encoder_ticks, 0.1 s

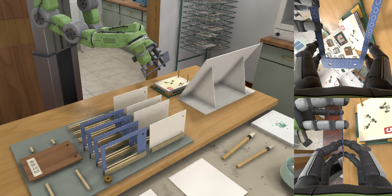R joints -3 -15 74 36 83 -117 86, 492 -3 142, -6 69 -72, 75 -44 -48, 0, tips 18 -7 146, 18 7 147, -18 7 146, -18 -7 147. L joints -2 -26 26 104 45 -61 -51, 536 86 139, 75 -41 -52, -11 70 -70, 119, tips 18 68 147, 18 -67 147, -18 -67 147, -18 68 148. Torso joints 814. Base. Camera 979 -1184 651, -33 81 -49, 92 39 2
2016,1873,2894,2462,2994,718,3024,0,18,-7,146,18,7,147,-18,7,146,-18,-7,147,2024,1750,2343,3236,2562,1356,1464,119,18,68,147,18,-67,147,-18,-67,147,-18,68,148,814,0,0,2048

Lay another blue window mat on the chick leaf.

2017,1873,2896,2461,2996,715,3026,0,18,-8,146,18,8,147,-18,8,146,-18,-8,147,2024,1750,2343,3236,2562,1356,1464,104,19,49,151,18,-39,151,-18,-38,151,-18,40,151,814,0,0,2048
